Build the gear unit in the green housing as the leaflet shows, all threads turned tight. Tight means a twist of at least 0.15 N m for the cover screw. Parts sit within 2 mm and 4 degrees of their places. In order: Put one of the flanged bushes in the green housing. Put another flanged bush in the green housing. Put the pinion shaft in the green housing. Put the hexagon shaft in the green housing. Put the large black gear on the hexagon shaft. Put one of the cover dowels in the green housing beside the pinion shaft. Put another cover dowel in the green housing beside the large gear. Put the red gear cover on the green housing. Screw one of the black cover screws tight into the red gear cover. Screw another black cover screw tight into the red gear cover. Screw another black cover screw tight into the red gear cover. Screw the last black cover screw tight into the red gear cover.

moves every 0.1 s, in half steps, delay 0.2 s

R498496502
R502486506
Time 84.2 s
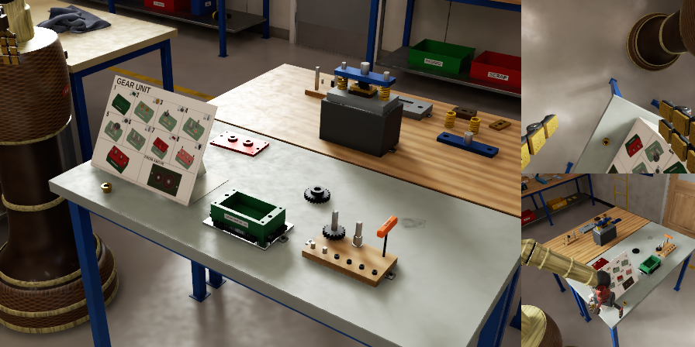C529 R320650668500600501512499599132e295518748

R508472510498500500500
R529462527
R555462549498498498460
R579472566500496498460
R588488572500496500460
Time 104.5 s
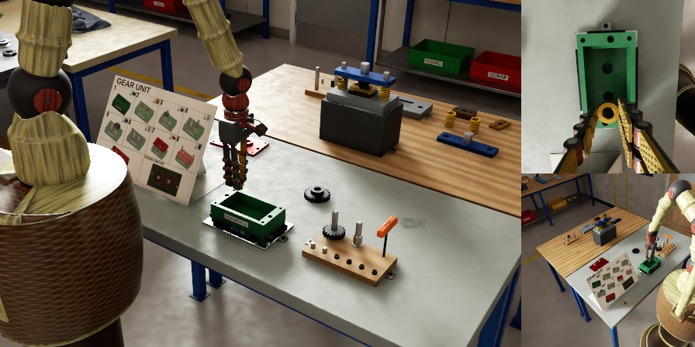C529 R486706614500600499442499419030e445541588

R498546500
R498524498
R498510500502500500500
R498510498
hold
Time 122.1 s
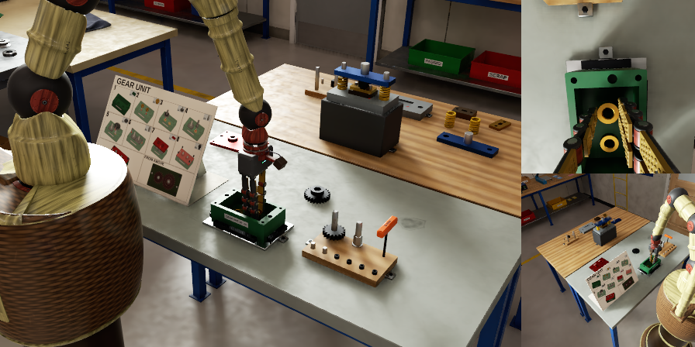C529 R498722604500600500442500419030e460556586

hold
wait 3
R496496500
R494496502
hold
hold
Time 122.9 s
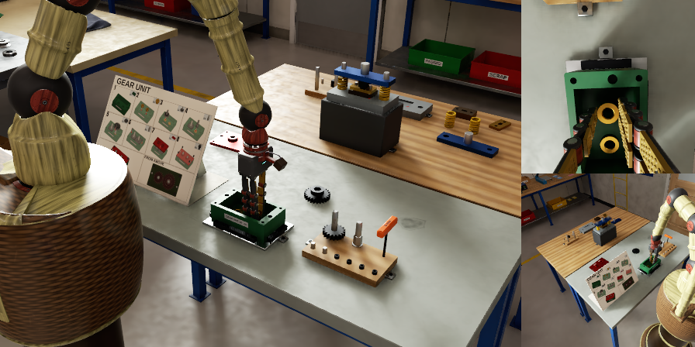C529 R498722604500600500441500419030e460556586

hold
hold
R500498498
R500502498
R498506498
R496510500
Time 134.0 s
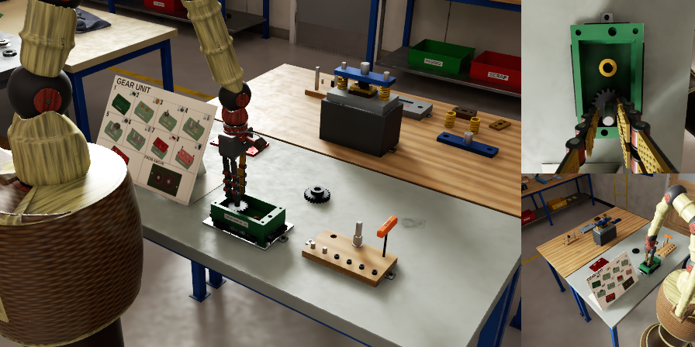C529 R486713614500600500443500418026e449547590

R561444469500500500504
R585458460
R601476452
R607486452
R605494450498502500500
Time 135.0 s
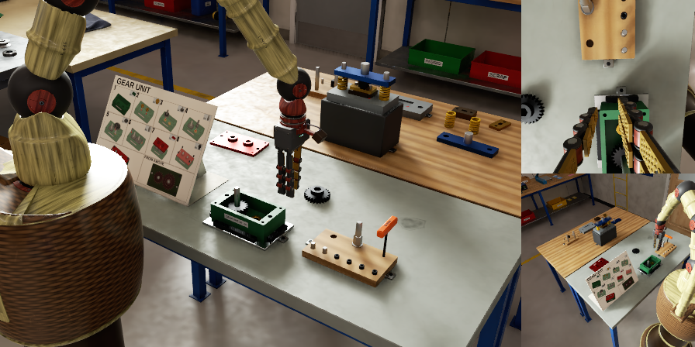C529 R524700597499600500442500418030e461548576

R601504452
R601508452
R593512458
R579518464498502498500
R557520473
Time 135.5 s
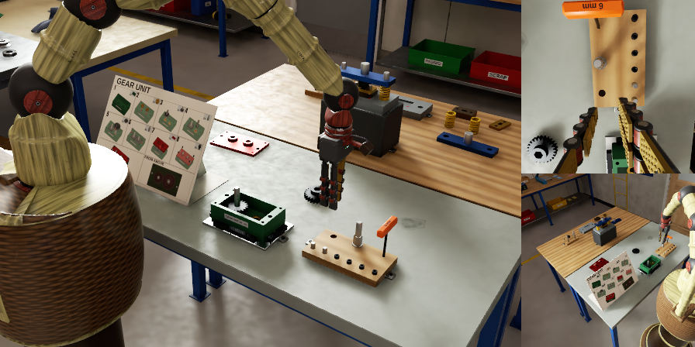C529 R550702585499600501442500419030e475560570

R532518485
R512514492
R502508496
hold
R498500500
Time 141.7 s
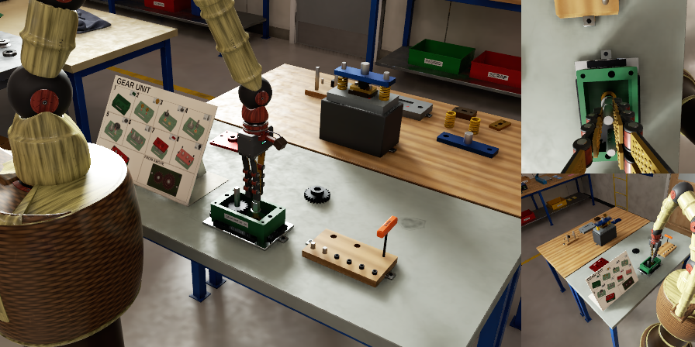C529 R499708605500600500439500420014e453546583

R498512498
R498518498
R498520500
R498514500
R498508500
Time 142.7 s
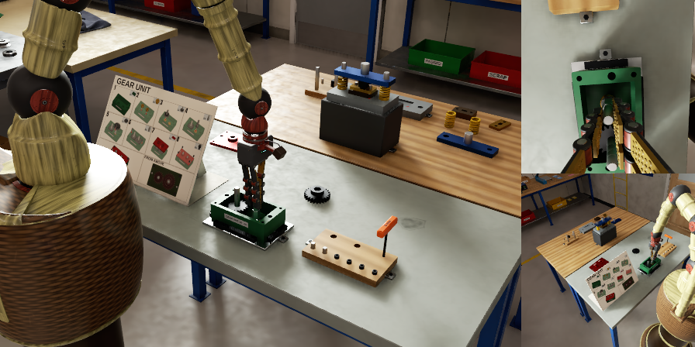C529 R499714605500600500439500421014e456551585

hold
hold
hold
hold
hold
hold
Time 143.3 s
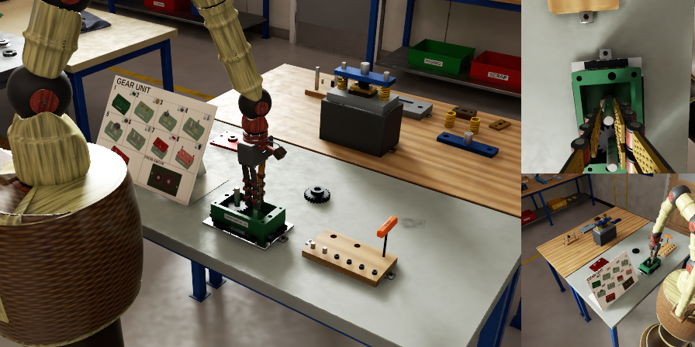C529 R499715605500600500439500421021e456551585

R496494498
R496486498
R496472500
R500452502
R506434508
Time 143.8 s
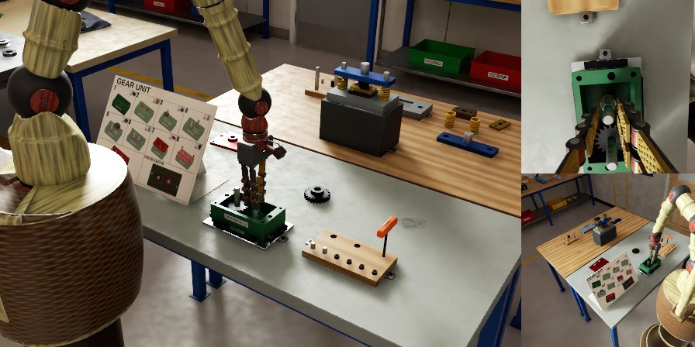C529 R498713605500600500439500421026e456550584

R523436523500502500500
R547458545
R567488564500504502532
R578508574
R578520572500504500500
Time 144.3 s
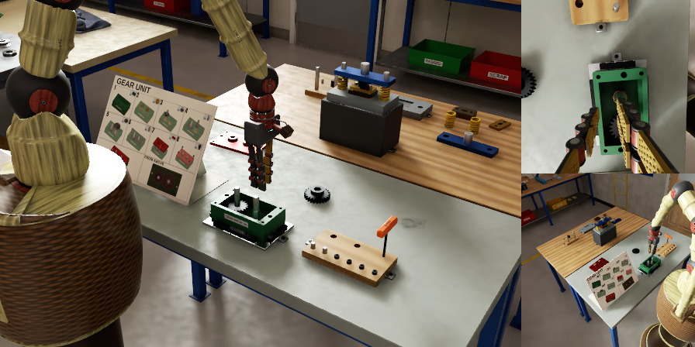C529 R505701611501600500438500422026e452544584

R574524570500504498500
R572528568502504498500
R572530568502504498500
R572536568502504498500
R572540570502504498500
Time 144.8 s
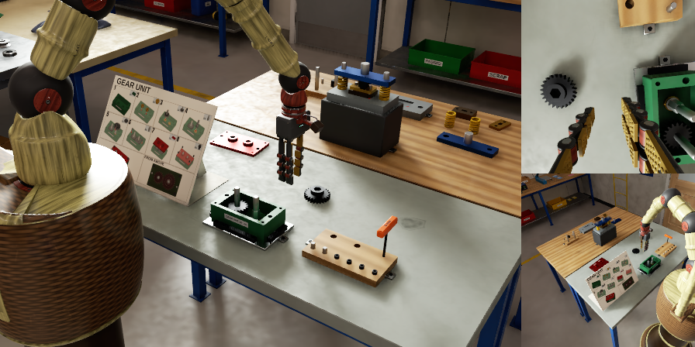C529 R525708629499600499435499424044e463558594

R565542561502504498500
R553540549
R535532533502502496500
R518524518
R506514508
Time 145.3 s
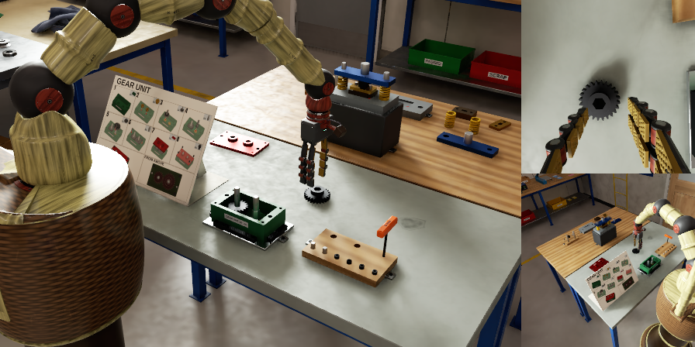C529 R542719644499600499433499426058e473578603

R500508502
hold
R498500500
hold
hold
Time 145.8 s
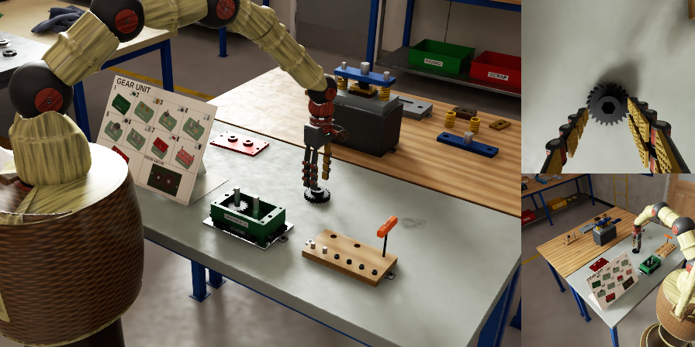C529 R544723646500600500433500426058e475583605

hold
R496510500
R496526500
R496532500
R498524500
R498512500
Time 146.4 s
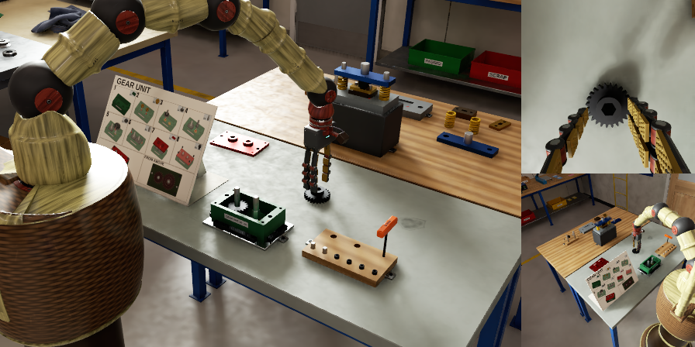C529 R543726646500600500433500426058e475586605

R496504498
hold
hold
hold
R496496500500500500460
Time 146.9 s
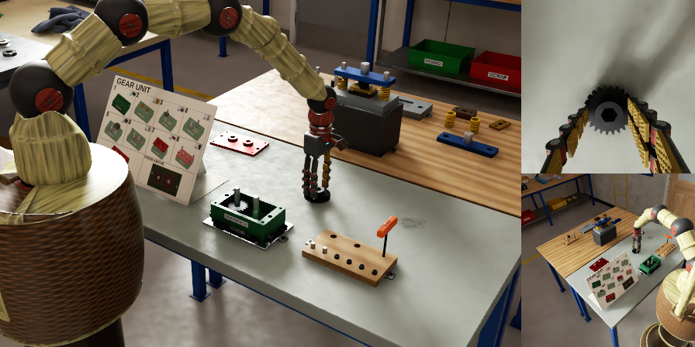C529 R544730646500600500433500426058e476588605

R496498500500500500460
R496496500500500500460
R498496500
R498494500500500500460
R498496500500500500460
R498496500500500500461
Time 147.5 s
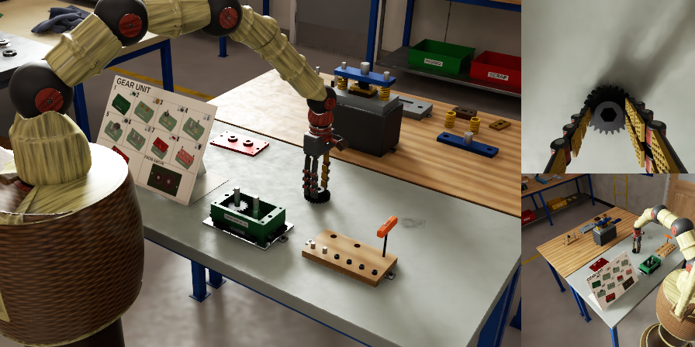C529 R544730646500600500433500426047e476589605

hold
hold
hold
hold
hold
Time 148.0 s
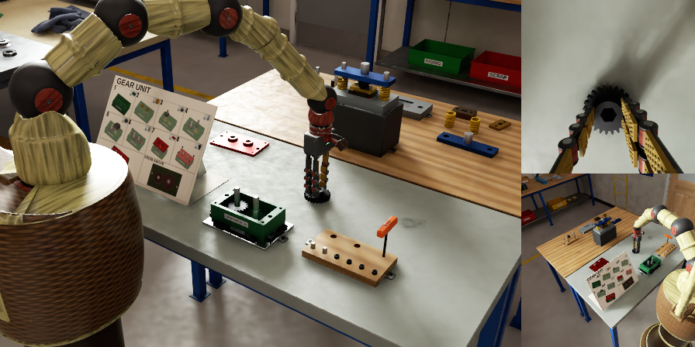C529 R544730646500600500433500426038e476589605

R494478498
R490458494
R473428477
R453410459500498500500
R433408440500496500500
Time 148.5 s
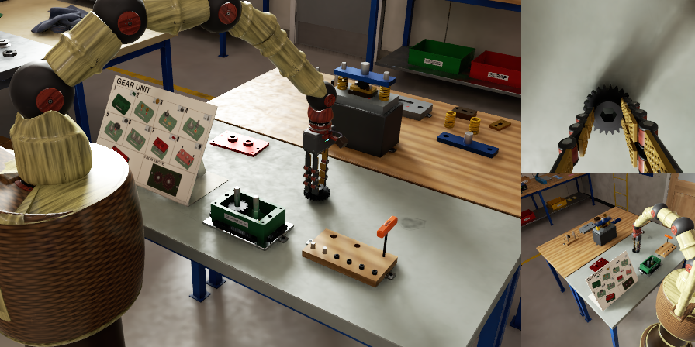C529 R543726646500600500433500426038e475586605

R425420434500494500500
R422436428498494502500
R422442428498494502500
R420446428498494502500
R416450426498494502500
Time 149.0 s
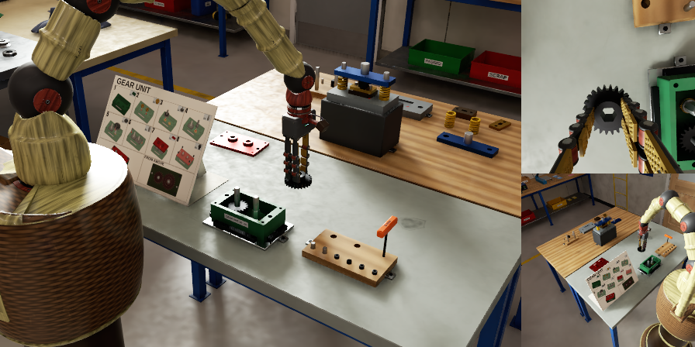C529 R526707630501600501436501423038e465561596

R414454424498494502500
R414462424498494502500
R422480430
R433500440498496502500
R457514461
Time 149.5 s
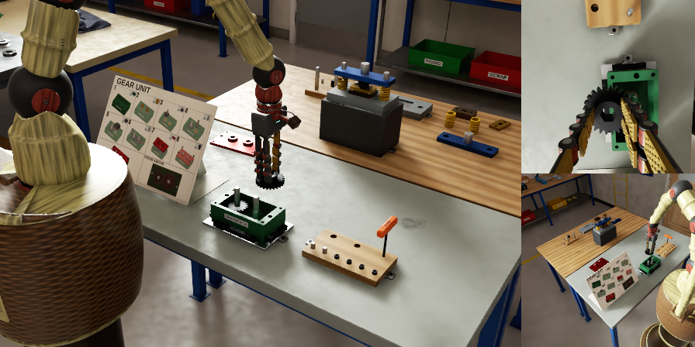C529 R506697612501600500440501420038e451543585

R478518482
R494514496
R496508498
hold
hold
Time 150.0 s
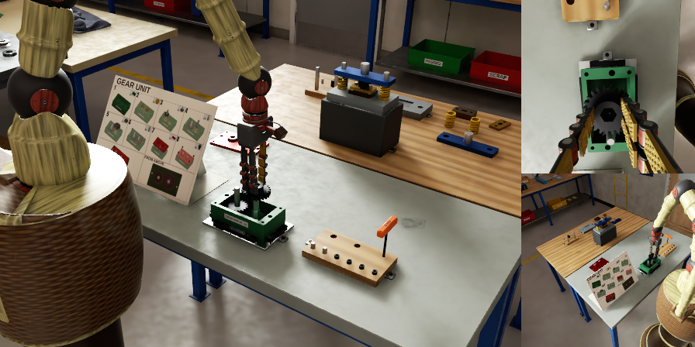C529 R499701605500600500441500419038e449542582

hold
hold
hold
hold
R498496500500496500500
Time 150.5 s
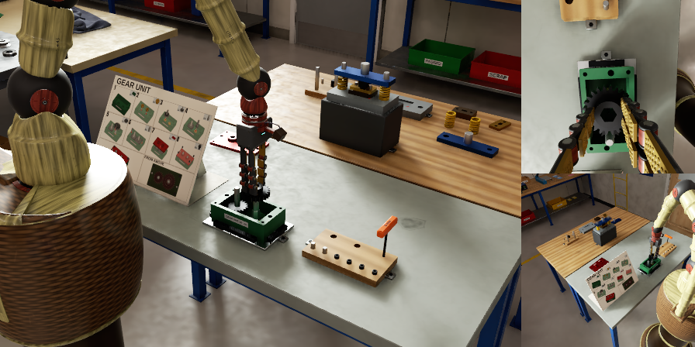C529 R498702605500600500441500419038e449542581

R498500500500494500500
R498510498
R498522498
R498534500
R498538500
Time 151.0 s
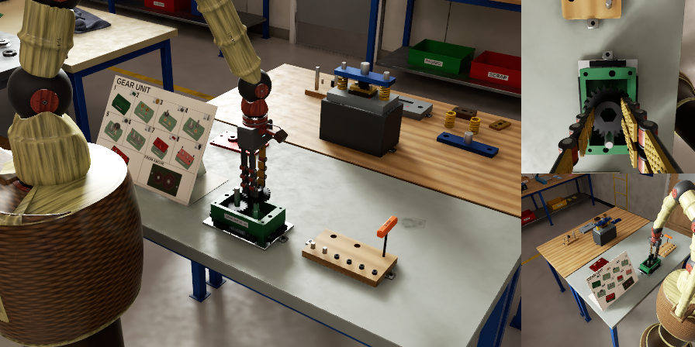C529 R498704605500600500443500418038e450543582

R496532500
R498518500
R496510500
R496506500
R496510500502502500500
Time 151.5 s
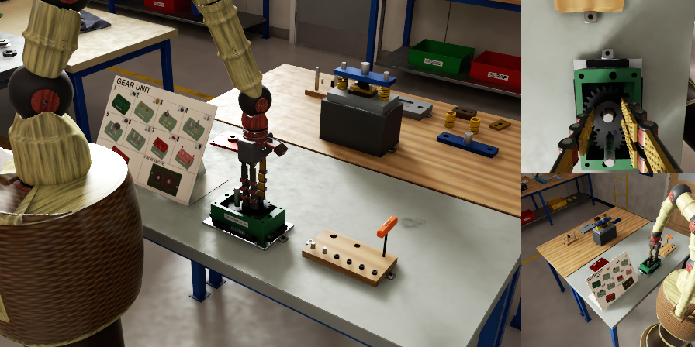C529 R498713605500600500443500418038e455549584

R498510500502504500500
R498512498
R498510498
R498512500
R498512500
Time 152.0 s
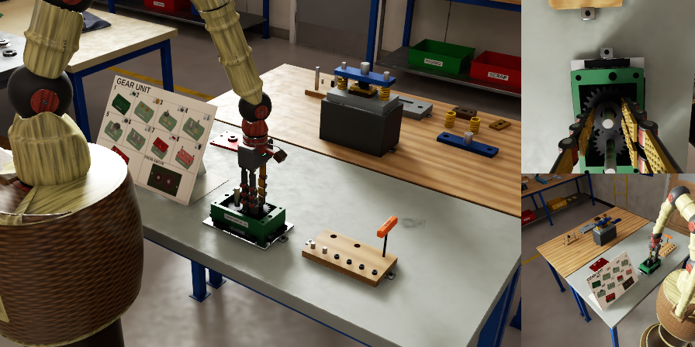C529 R498717605500600500441500419038e457552585

R496510500
R498502500
hold
hold
R498500500500500500510
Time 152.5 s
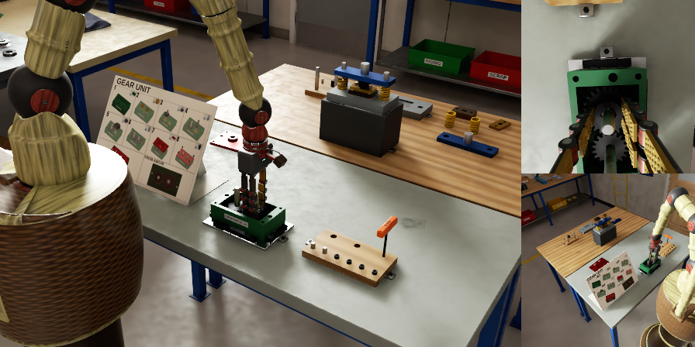C529 R498720605500600500441500419038e458555586

hold
hold
hold
hold
hold
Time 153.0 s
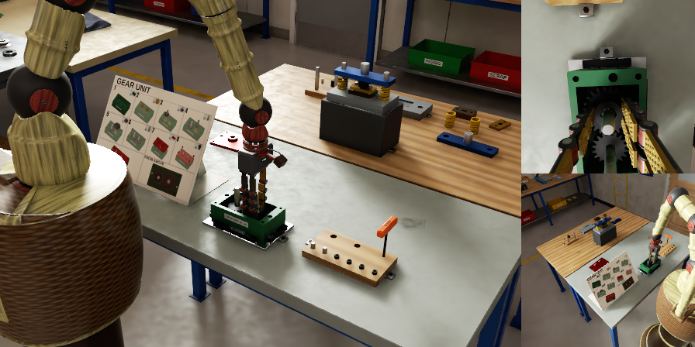C529 R498720605500600500441500419039e459555586

hold
hold
R496488498
R498474500
R502448498
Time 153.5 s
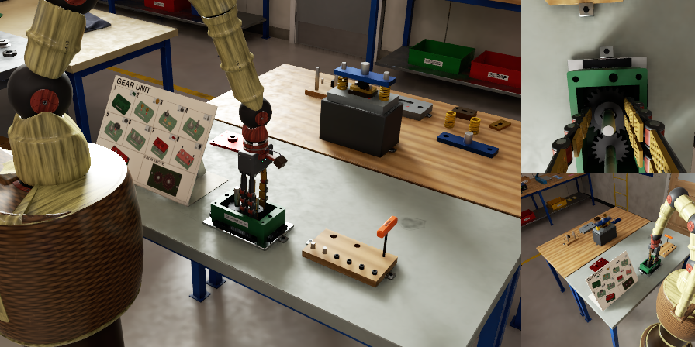C529 R498720605500600500441500419048e459555586

R506422494
R518418480
R541436463
R563468447498500500474
R579500440
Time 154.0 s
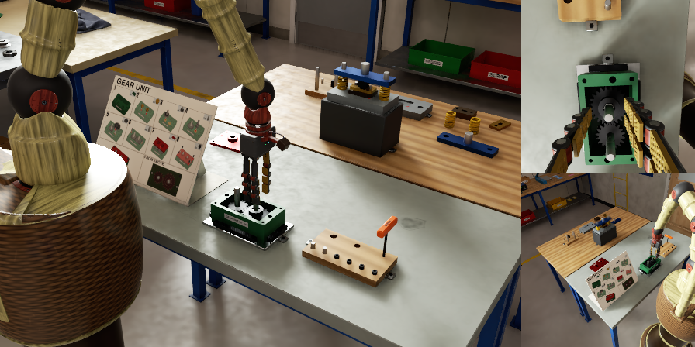C529 R501706603500600501441501419048e453546582

R581524438
R579536438
R575542440
R573544442
R563546447
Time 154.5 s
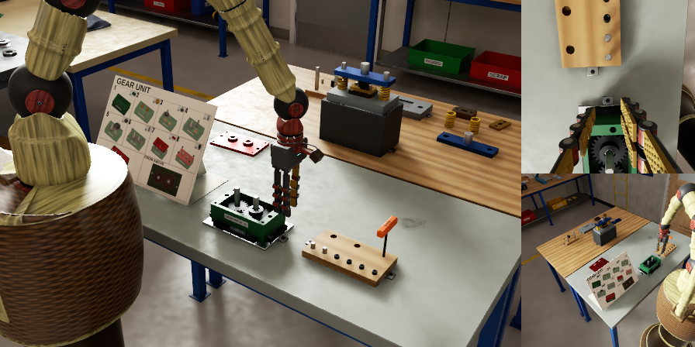C529 R521709588499600500441500419033e463551573

R549546457
R533540473
R518528486
R506516494
R498508498
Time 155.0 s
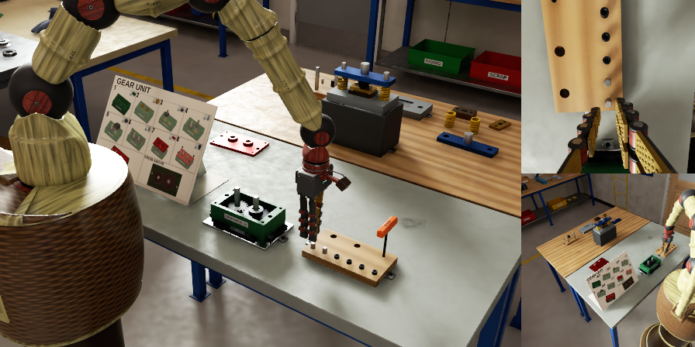C529 R535721577499600500441500419022e475564567

hold
R498498500
hold
R498498500
hold
R496498500
R496508500
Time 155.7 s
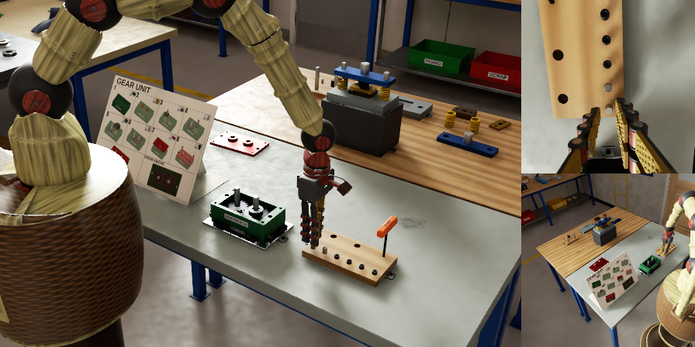C529 R535723577500600500441500419022e476567567

R496520500
R498524500
R498518500
R498508500
R496502500
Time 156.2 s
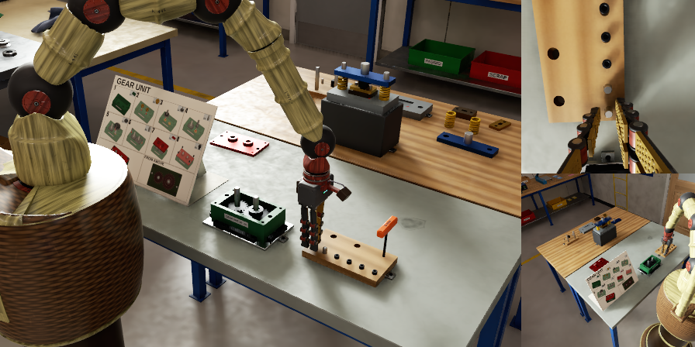C529 R535727577500600500441500419022e478569567

hold
R496496500500502500478
hold
hold
hold
hold
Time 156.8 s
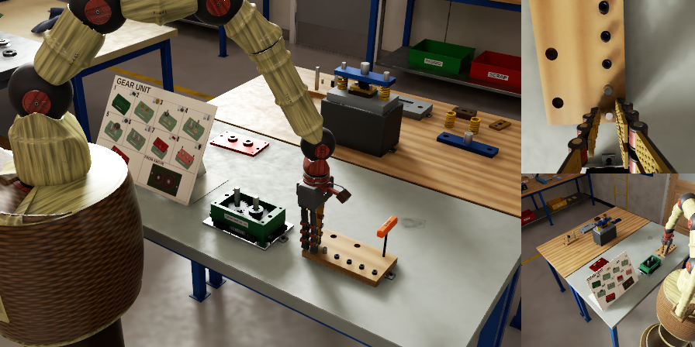C529 R535728577500600500441500419022e478571567

hold
hold
hold
hold
hold
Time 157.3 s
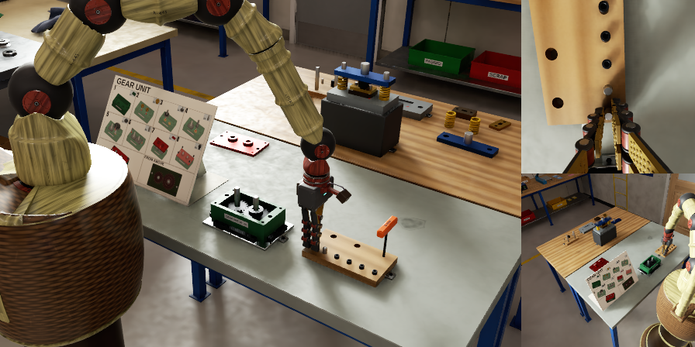C529 R535728577500600500441500419010e478571567

hold
hold
R498494500
R498478500
R496456500
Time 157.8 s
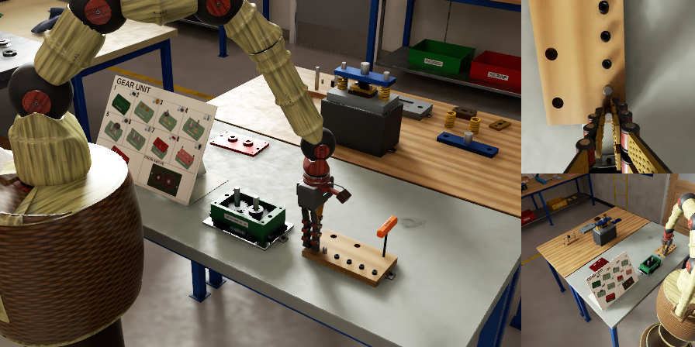C529 R535728577500600500441500419009e478571567

R490428506
R478410515
R453410535
R431424552
R415442564
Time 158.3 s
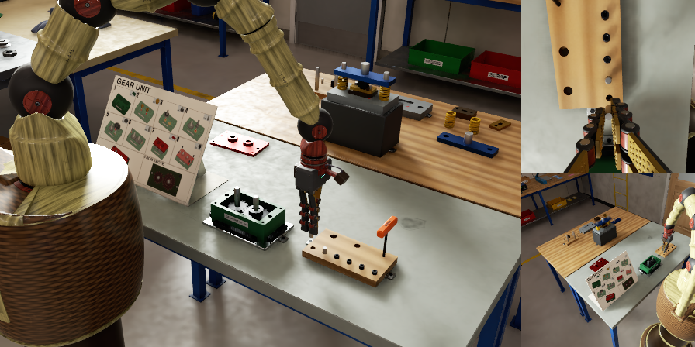C529 R533714579501600500441500420009e473561567

R412452568
R408460570
R408464570
R406468570
R404472572
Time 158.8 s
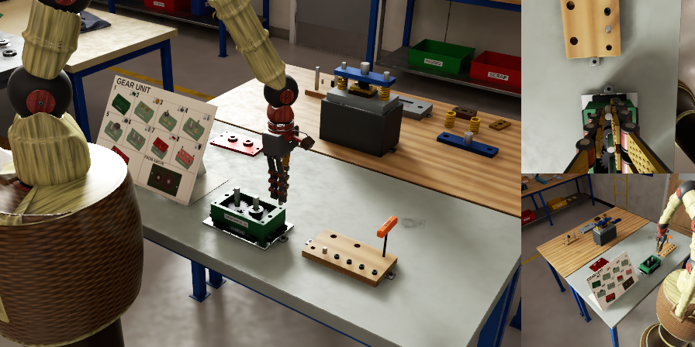C529 R512701595501600499441500420009e457546575

R402480574
R404490574
R406508572
R414526566
R435550549
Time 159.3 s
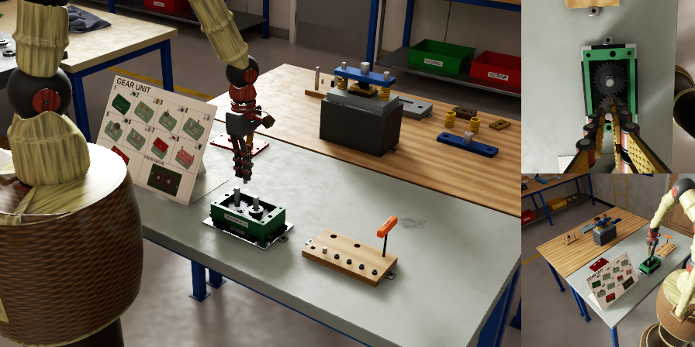C529 R489697613501600499441500420009e443538584

R461564529
R482560512504500502500
R494542502
R500520498
R498508496
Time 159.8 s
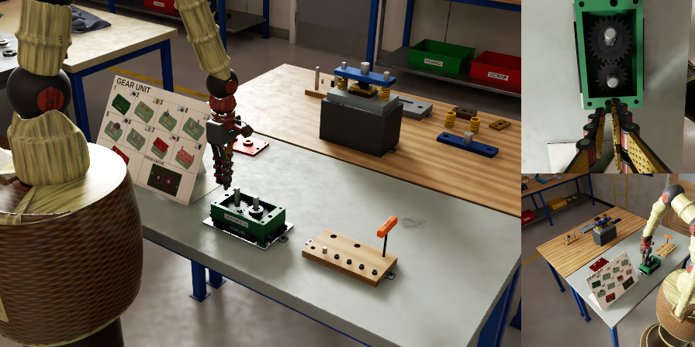C529 R478709623500600500441500419009e442544594

hold
hold
hold
hold
hold
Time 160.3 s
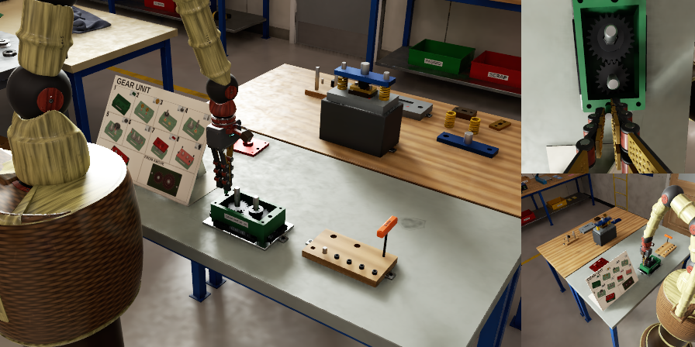C529 R478711622500600500441500419009e443546595

R500498496
hold
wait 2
R500500498
R500504498
R500508498
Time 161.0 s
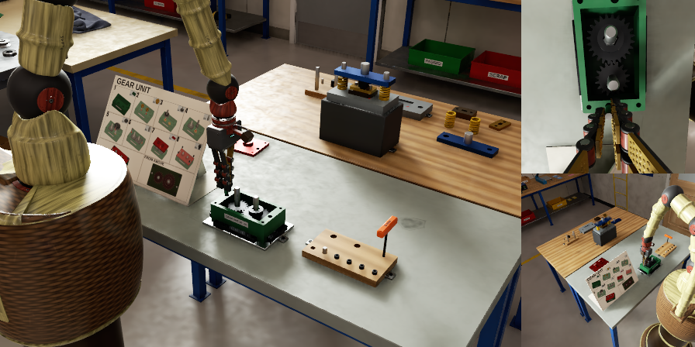C529 R478712622500600500441500419009e443546595

R498510498
R498514498
R498518500
R500514500
R500506500
